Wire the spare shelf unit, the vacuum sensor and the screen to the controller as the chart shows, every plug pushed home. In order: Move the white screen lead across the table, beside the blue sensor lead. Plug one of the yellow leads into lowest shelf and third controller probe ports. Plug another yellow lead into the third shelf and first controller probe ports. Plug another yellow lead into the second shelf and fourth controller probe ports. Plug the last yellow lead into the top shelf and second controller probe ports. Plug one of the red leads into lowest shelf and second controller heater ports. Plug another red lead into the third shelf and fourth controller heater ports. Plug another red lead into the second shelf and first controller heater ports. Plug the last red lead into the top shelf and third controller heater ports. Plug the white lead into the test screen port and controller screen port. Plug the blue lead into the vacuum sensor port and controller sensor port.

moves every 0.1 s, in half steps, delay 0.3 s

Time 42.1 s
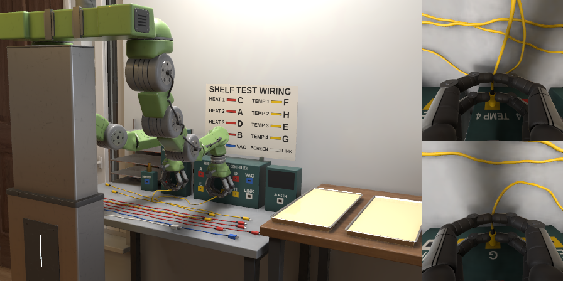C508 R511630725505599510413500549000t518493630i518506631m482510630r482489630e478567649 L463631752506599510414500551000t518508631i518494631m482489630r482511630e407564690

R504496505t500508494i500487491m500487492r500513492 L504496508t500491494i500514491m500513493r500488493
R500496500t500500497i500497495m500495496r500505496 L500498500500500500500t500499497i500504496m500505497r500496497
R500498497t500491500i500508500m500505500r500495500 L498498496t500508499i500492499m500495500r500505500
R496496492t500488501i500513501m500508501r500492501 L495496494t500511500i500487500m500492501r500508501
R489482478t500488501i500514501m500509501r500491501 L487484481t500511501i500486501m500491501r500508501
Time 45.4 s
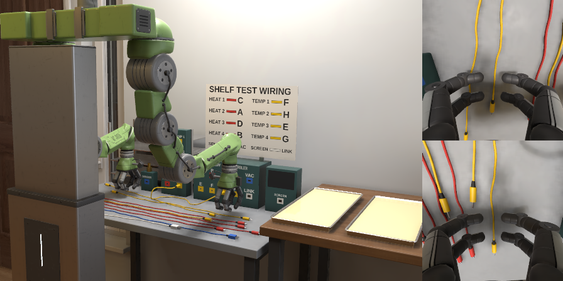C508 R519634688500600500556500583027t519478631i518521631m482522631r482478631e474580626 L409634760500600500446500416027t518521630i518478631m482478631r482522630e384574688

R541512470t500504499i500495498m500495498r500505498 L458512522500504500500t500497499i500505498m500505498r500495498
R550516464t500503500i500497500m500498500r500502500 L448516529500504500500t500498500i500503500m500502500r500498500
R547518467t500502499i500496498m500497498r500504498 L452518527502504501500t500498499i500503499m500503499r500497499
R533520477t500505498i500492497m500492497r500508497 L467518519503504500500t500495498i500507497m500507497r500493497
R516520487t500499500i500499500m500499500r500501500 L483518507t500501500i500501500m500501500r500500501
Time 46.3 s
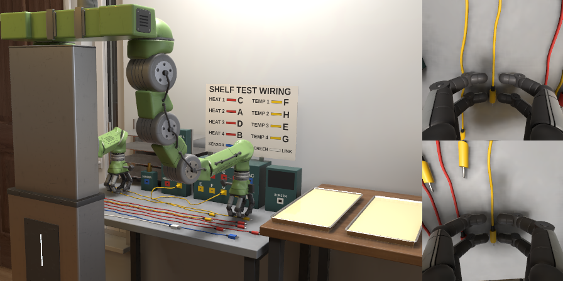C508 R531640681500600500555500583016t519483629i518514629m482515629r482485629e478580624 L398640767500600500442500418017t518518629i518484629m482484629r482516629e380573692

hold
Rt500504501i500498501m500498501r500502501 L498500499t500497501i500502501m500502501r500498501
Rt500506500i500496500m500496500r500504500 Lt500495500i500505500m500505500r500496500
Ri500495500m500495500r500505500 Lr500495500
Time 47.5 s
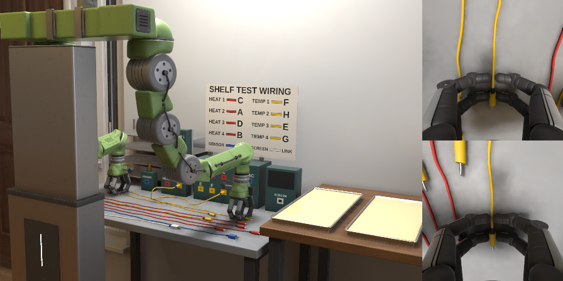C508 R531641681500600500555500583003t519490630i518508630m482512631r482486630e478580624 L398641767500600501442501418003t518510630i518492630m482488631r482513631e380573692

Rt500502498i500496497m500496498r500504498 Lt500498499i500504498m500504499r500497499
Rt500506495i500490493m500490495r500510495 Lt500495496i500510494m500509496r500491496
Rt500510493i500485489m500485492r500514492 Lt500491493i500515490m500514492r500486493
Ri500485490r500514492 Lt500490493i500516489m500514491r500486492
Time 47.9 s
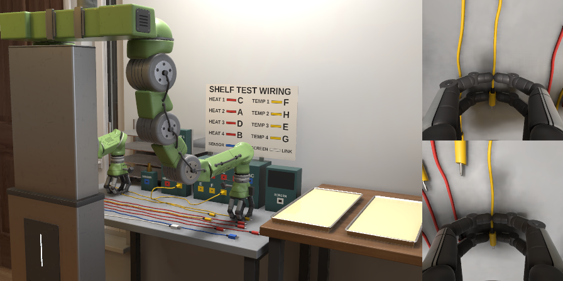C508 R531641681500600501555500583000t519492632i518507632m482513631r482486631e478580624 L398641767500600501442501418000t518508632i518493632m482487631r482514631e380573692

Rr500513493 Li500515490m500513492
R498496499t500509494 L500496497
R497484498500494500500 L501482496500502500500
R497470498501484498500 L505464493502510501500m500513493
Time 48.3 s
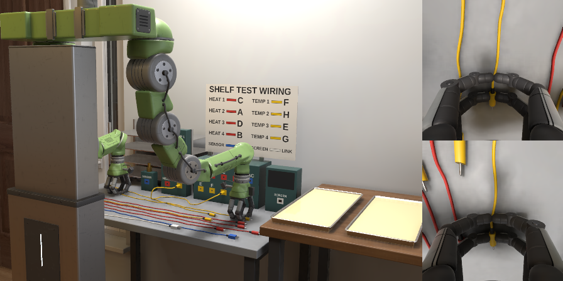C508 R531641681500600500555500583000t519493630i518506630m482510629r482489629e478580624 L398641767500600501442501418000t519508631i518495630m482490629r482511630e380573692

R492462497500466497500 L512448486503530502500
R484460499498452496500 L524442476503546502500
R477464501498444496500e496498502 L547448460502554504500e516492474
R474466509498444496500 L570456449502556504500
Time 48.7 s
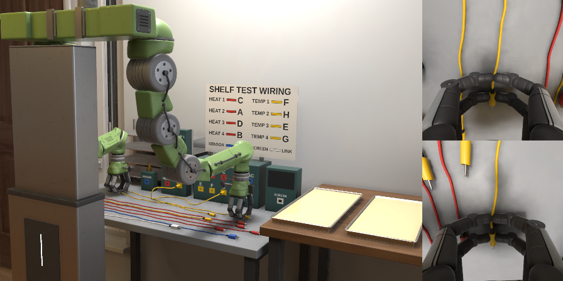C508 R530637681501600501549499587000t519493631i518506630m482510629r482489629e477580624 L399637766500600501438501421000t519508631i518495631m482490629r482511629e380573690

R467472516498442496500 L586462440502558504500
R461474521498442496500 L591464439503558502500
R455476527501444496500 L593464443503556502500
R452476530501444496500 L593464448503556502500
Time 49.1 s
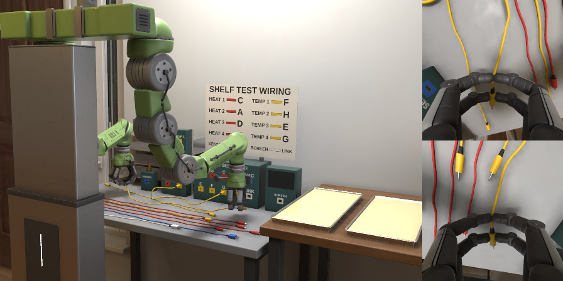C508 R526630682504600500512500599000t519493631i518506630m482510629r482489629e474580623 L410626758499600504413501450000t519508631i518494631m482490629r482511629e384573683

R451476529501442496500 L595464451503556500500
R452478530502442497500 L597464455503556500500
R452478535502444497500 L598464461503556500500
R450478536502444497500 L595468471504554498500
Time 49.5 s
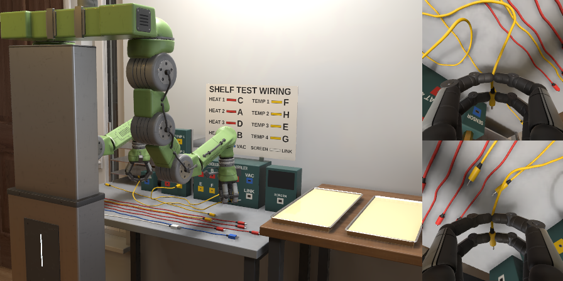C508 R518626687507600502476500597000t519493631i518506630m482510629r482489629e471579623 L427620748499600507401500484000t518508631i518494631m482490630r482511629e388572679

R449480542502442497500 L588482493504550498500
R445486547504446498500 L572496511504542498500
R442494555503454500500e493484524 L551508525502530497500e523492516
R446500553503464500500 L530512531502520497500
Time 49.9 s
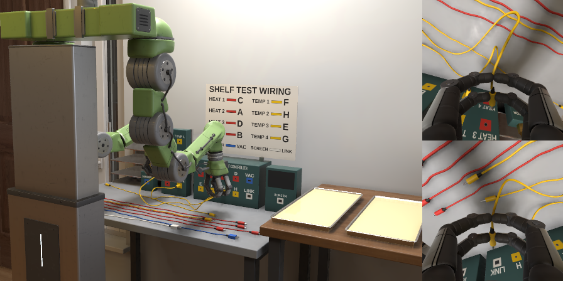C508 R507621695508599506435500576000t519493631i518506630m482510629r482489629e468578625 L449613741503599510404500528000t518508631i518494631m482490630r482511629e398568679

R465500536503480500500 L514510522501510498500
R483500515502492501500 L503504509
R493498503500498500500
L498498499501500498500
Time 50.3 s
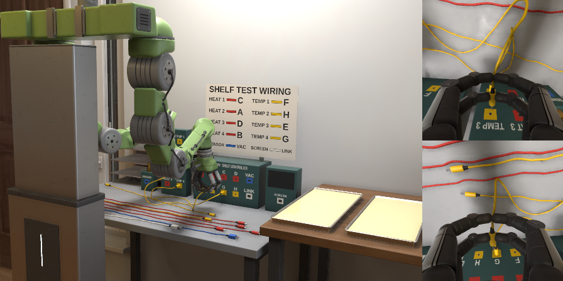C508 R497620705507599510416500555000t519493631i518506630m482510629r482489629e467576628 L459614745505599511411499546000t518508631i518494631m482490630r482511629e403566683

hold
R500498500502500501500
hold
hold
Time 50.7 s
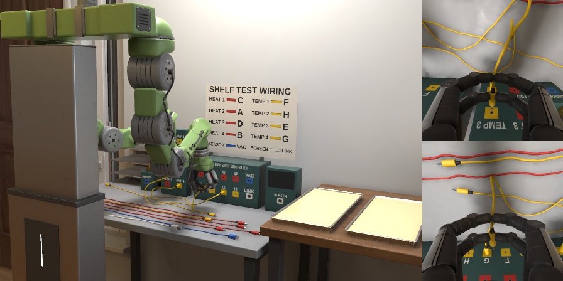C508 R495620707507599510414501551000t519493631i518506630m482510629r482489629e466576630 L460615746506599511412500547000t518508631i518494631m482490630r482511630e404565684

L498498499
Lt500489493i500516489m500514492r500486492
L500498503500502500500
L504498512
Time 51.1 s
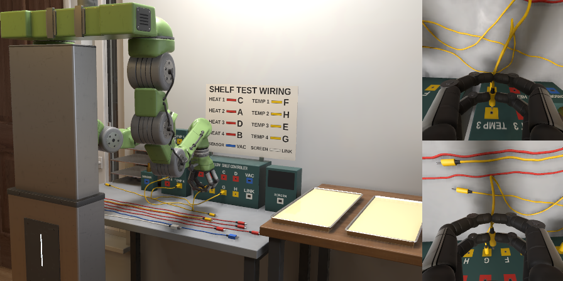C508 R495620708506599510414500551000t519493631i518506630m482510629r482489629e466576630 L460615747506599511412500547000t518508631i518494631m482490630r482511630e404565684

L506498516
L507496515
L506494509
L504490508
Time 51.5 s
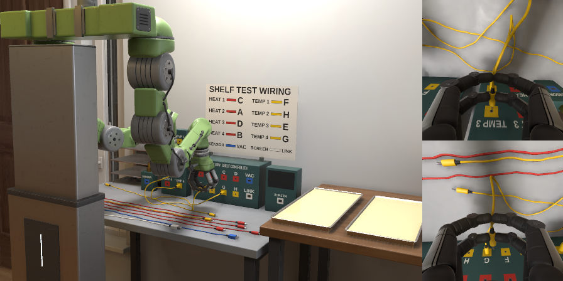C508 R495620707506599511414500551000t519493631i518506630m482510629r482489629e466576630 L461615749506599511412500548000t518508631i518494631m482490630r482511630e405564686

L505490511
L507492515
L509494516i500517489m500515491
L509492518
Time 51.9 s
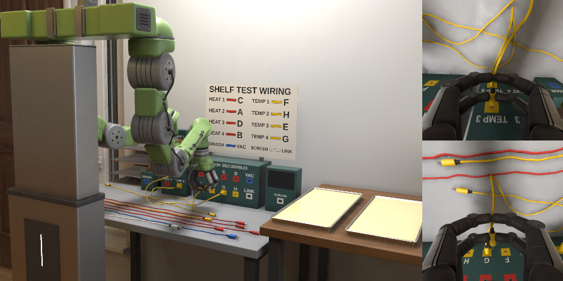C508 R495620707506599511414500551000t519493631i518506630m482510629r482489629e466576630 L462614750506599511412500548000t518508631i518494631m482489630r482511630e406563687

L509494518
hold
L505494511
hold
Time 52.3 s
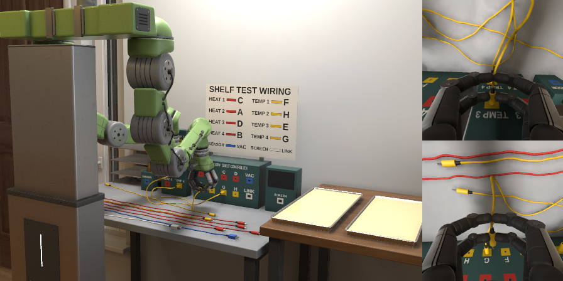C508 R495620707506599511414500551000t519493631i518506630m482510629r482489629e466576630 L463614753505599510412500548000t518508631i518494631m482489630r482511630e408561690

hold
L501496506i500516489m500514492
L500496500500500500500t500496495i500507493m500508495r500492495
L497498498t500505498i500495498m500498499r500502499
R495502504 L495496494t500511500i500487499m500492500r500508500
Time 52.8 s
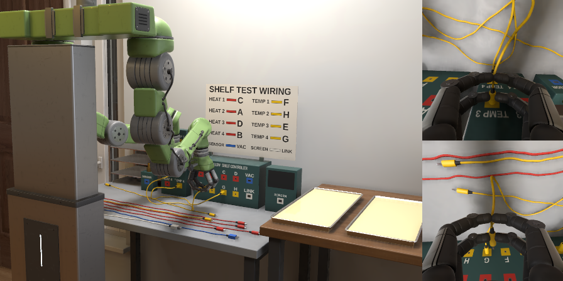C508 R494620707506599511414500551000t519493631i518506630m482510629r482489629e466576630 L463614753506599510412500548000t518508631i518494631m482490630r482511630e408561690

R473512528 L485482480t500511501i500486501m500491501r500509501
R448524557 L470466462t500503501i500494501m500497501r500503501
R438530571 L447456453t500502500i500496501m500497501r500503501
R443532575e494494533 L427454454e453506462
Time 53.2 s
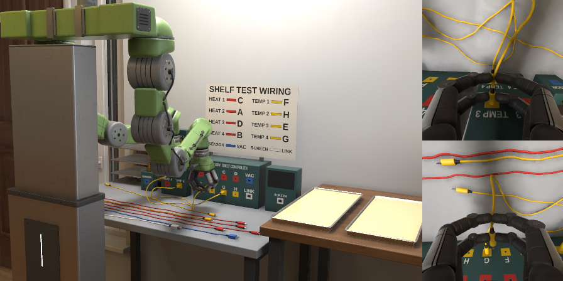C508 R494621708506599510414500551000t519493631i518506630m482510629r482489629e466576631 L463614752506599510412500548012t518515630i518487629m482485630r482515629e407562688

R464528570 L407458459t500502500m500498500
R485524563i500485491 L391464463
R502518553500500500500 L381480464i500499500
R510516538 L388492466
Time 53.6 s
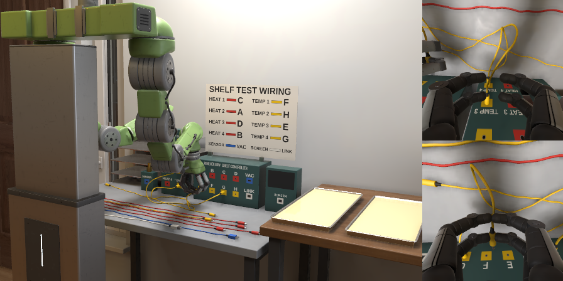C508 R484627721506599510414500551000t519493631i518506630m482510629r482489629e465574639 L454606745506599511412500548021t518519630i518482631m482482631r482519630e400565682

R508508523m500487493 L427498476
R504504508 L472500488
R503500502r500514493
hold
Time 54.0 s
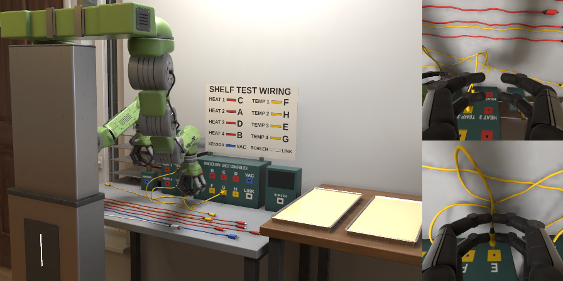C508 R483631732506599509414501551000t519493631i518506630m482510629r482489629e465569650 L431601737507599511412501548023t518520630i518480631m482480631r482519631e386567671

Rt500510493
hold
hold
R504496505i500484490m500486492r500514492
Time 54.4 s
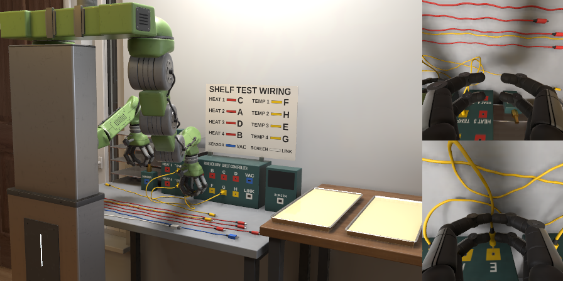C508 R484632734506599510414500551000t519493631i518506630m482510630r482489630e466568652 L428601736506599510412500548024t518520630i518480631m482480631r482520631e384567670

R508494513
R510494514
R508494513t500511493
R506492509r500515492
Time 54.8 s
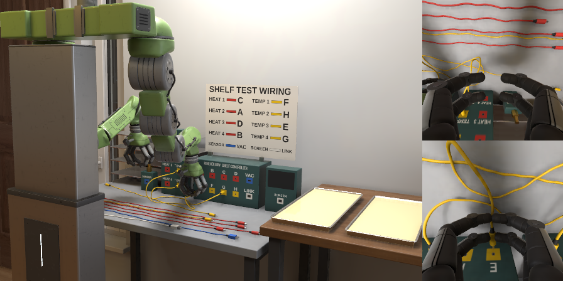C508 R484632734506599510414500551000t519493631i518506630m482510630r482489630e466568652 L428601736506599510412500548024t518520630i518480631m482480631r482520631e384567670

R506490509
R508492510m500486491
R510492514i500483489r500515491 L498498499
R510494517
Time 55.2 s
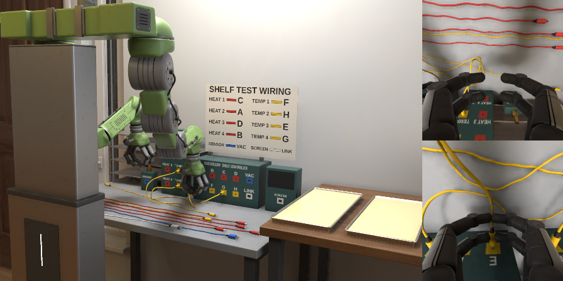C508 R485631737506599510414500551000t519493631i518506631m482510630r482489630e467566655 L428601736506599510412500548024t518520630i518480631m482480631r482520631e384567670

R512492521
R511492520
R512492518
hold
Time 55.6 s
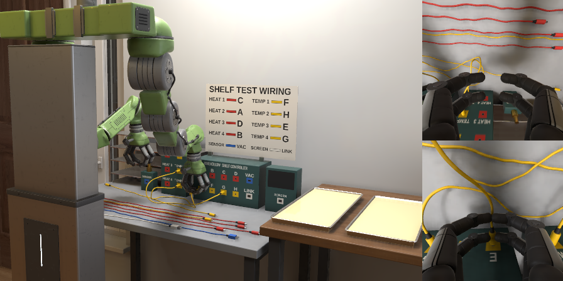C508 R486631738506599509414500551000t519493631i518506631m482510630r482489630e468564657 L427601736506599510412500548024t518520630i518480631m482480631r482520631e384567670

hold
R504496505i500484489
R500496500t499506494i500490493m500491494r500510494
R498496499500500500500t499496498i500503498m500501499r500500499
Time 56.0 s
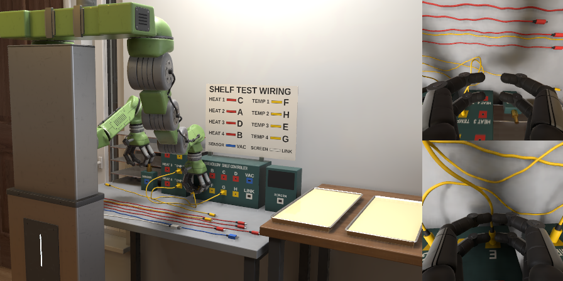C508 R487631740506599509414500551000t519493631i518506631m482510630r482489630e468562659 L427601736506599510412500548024t518520630i518480631m482480631r482520631e384567670

R497494493t500489500i500512500m500508501r500493501
R489482478t500489501i500514501m500509501r500492501
R479468456t500491501m500509501r500492501
R475454438t500497500i500505500m500504500r500497500
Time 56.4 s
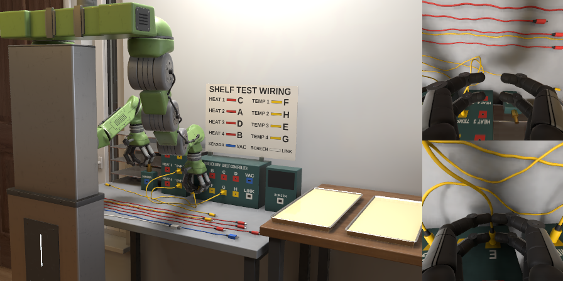C508 R487630740506599509414500552001t518490630i518507629m482511630r482488630e468563658 L428601736506599510412500548024t518520630i518480631m482480631r482520631e384567670

R471444426i500501500m500501500
R469438415i500501500
R466438406
R462458398
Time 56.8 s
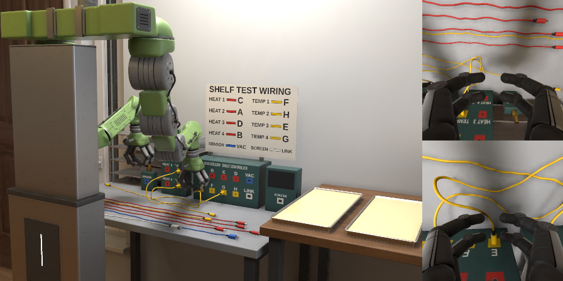C508 R483623731506599510414500551023t518480631i518519631m482520631r482480631e465570647 L427601736506599510412500548024t518520630i518480631m482480631r482520631e384567670

R459484391
R458516388
R462534398
R475530434
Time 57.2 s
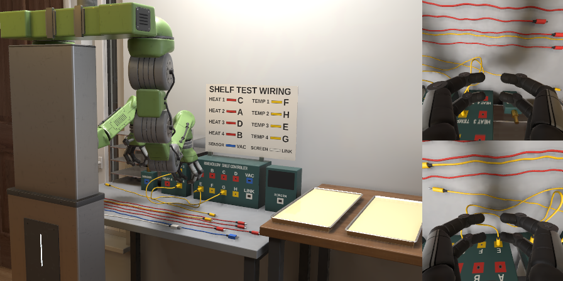C508 R476613711506599511414500551023t518480631i518520631m482520631r482481631e461576629 L427601736506599510412500548024t518520630i518480631m482480631r482520631e384567670

R491514472
hold
hold
hold
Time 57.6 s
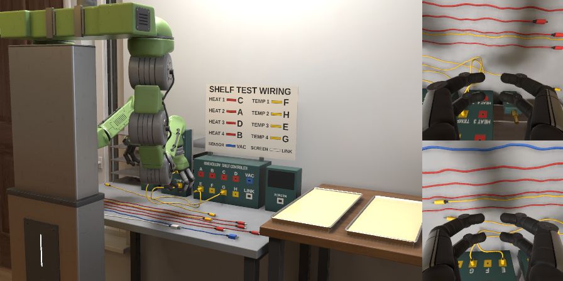C508 R470617695506599510414500551024t518480631i518520631m482520631r482481631e458580616 L427601736506599510412500548024t518520630i518480631m482480631r482520631e384567670

hold
R500498497 B504501500
B514502500
B527503500
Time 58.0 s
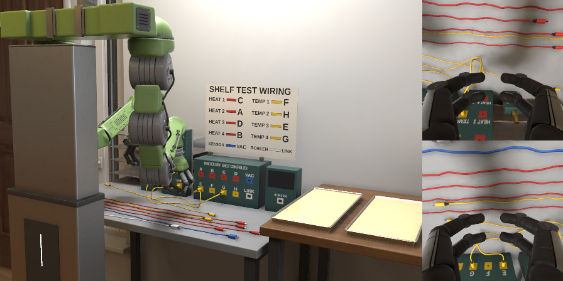C508 R470618695506599509414500551024t518480631i518520631m482520631r482481631e458580616 L428601736506599510412500548024t518520630i518480631m482480631r482520631e384567670

B535504500
B534505501
B524504501
B511502500
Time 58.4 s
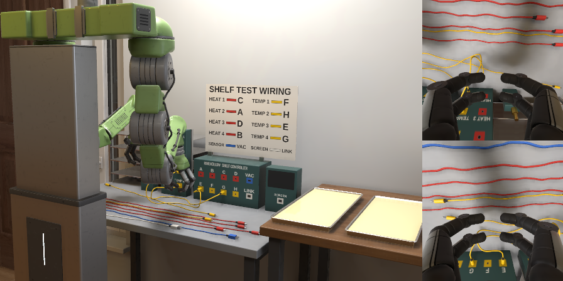C508 R471617698506599510414500551024t518480631i518520631m482520631r482481631e460580621 L429600739506599511412500548024t518520630i518480631m482480631r482520631e386567675

hold
hold
hold
hold
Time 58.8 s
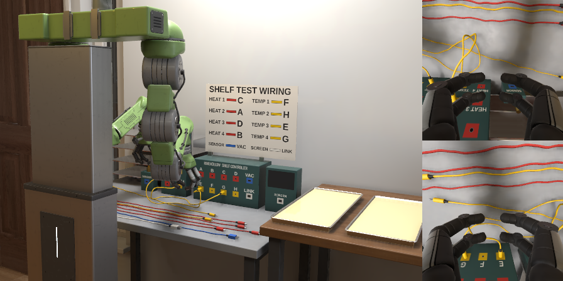C508 R476619712506599508414501551024t518480631i518520631m482520631r482481631e464580631 L434603753505599509412500548024t518520631i518480631m482480631r482520631e390567684

hold
hold
hold
hold
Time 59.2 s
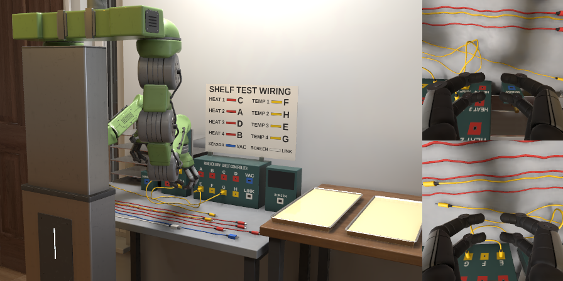C508 R475618708506599510414500551024t518480631i518520631m482520631r482481631e464580630 L433601750506599511412500548024t518520631i518480631m482480631r482520631e390567684

hold
R504498491500522500500t500499500m500501500r500499500 L480496501500482500500t500501500i500499500m500499500r500501500
R512502489499544502500 L463498511497462500500
R517504490498556503500 L453498518496452502500
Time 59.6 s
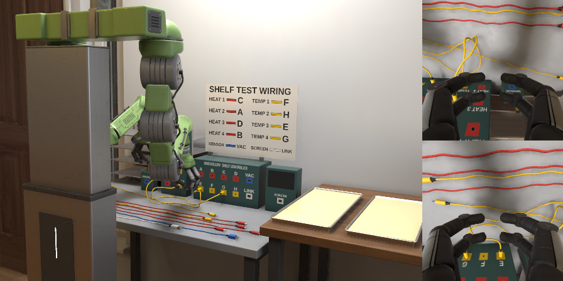C508 R476618710506599509414500551024t518480631i518520631m482520631r482481631e464580630 L433601751506599510412500548024t518520631i518480631m482480631r482520631e390567684

R517504490498556503500 L453498518496452502500t500501500i500499500m500499500r500501500
R515502489498556503500 L453496516496452502500
R515502486498556503500t500499500i500501500m500501500r500499500 L452496513496452499500e491490509
R516502487498556503500 L453500516496452499500e492492511
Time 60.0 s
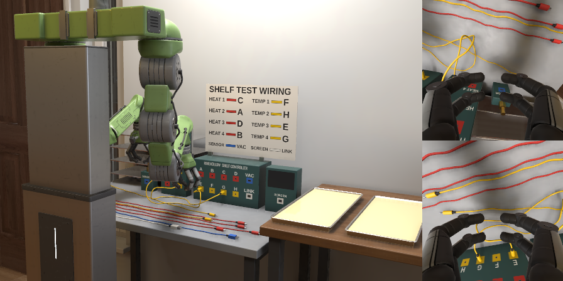C508 R478619707507600507433500574024t518480631i518520631m482520631r482480631e464580631 L426601753502600510403500524025t518521630i518479631m482480631r482520631e388567685

R518502488498556503500 L451508522497452500500t500501500i500499500m500499500r500501500e491496513
R518504488498556503500 L451518529497452500500
R520506489500554503500i500501500r500499500 L450526533496452499500
R520508489500554503500 L449540538496454499500
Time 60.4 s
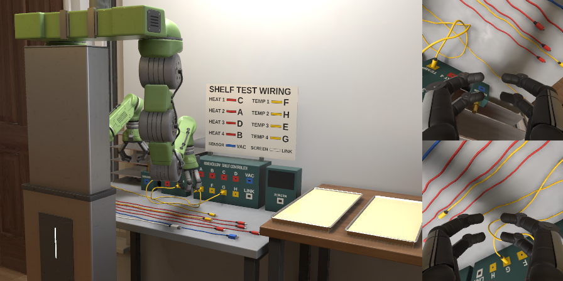C508 R481619705506600503463500593026t518479631i518521631m482521631r482479631e465580631 L417601756500600507400501494026t518521630i518479631m482479631r482521631e386566686

R520508489500556503500 L448554544498454499500
R519514487500556503500 L450564548498458499500
R522520486500556503500 L454570548498462499500
R520528485502554504500 L456574550498464499500
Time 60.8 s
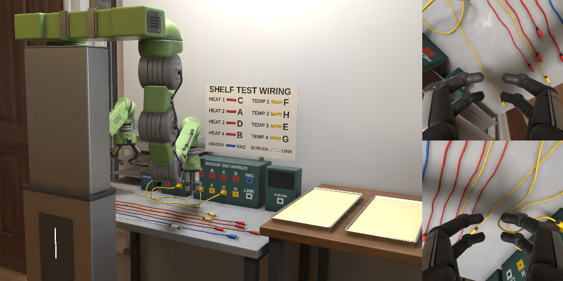C508 R485621703504600500507500600027t518479631i518521631m482521631r482478631e466582631 L405608764499600503409500458028t518522630i518478631m482478631r482522631e384569693

R519538484502554504500 L458574549501466498500
R516542484502550501500 L464566545501470498500
R513542485502542501500 L469554537501476498500
R508530489502528501500 L480534522501484498500
